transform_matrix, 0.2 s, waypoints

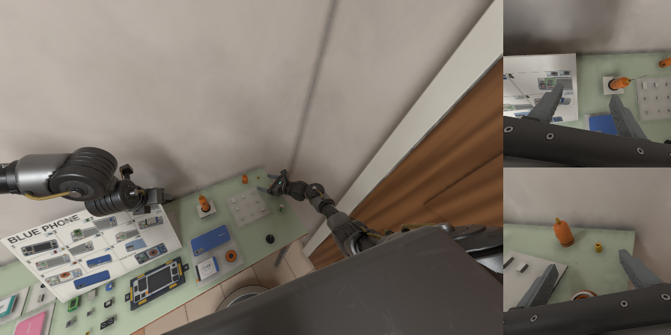R 625 -263 34, 75 53 -40, 58 -81 0, 92. L 515 193 267, 50 -7 -86, -14 -99 0, 70. Base. Camera 125 -24 774, 63 -21 -75, -31 -95 0
right matrix: 0.326 0.581 0.746 0.625 0.237 -0.814 0.531 -0.263 0.915 0.003 -0.403 0.034; gripper: 0.092
left matrix: 0.856 -0.138 0.499 0.515 -0.119 -0.990 -0.071 0.193 0.504 0.001 -0.864 0.267; gripper: 0.070
base: 0.000 0.000 0.000

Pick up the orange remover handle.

right matrix: 0.319 0.630 0.708 0.615 0.254 -0.777 0.576 -0.266 0.913 -0.004 -0.408 0.033
left matrix: 0.856 -0.138 0.499 0.515 -0.119 -0.990 -0.071 0.193 0.504 0.002 -0.864 0.267
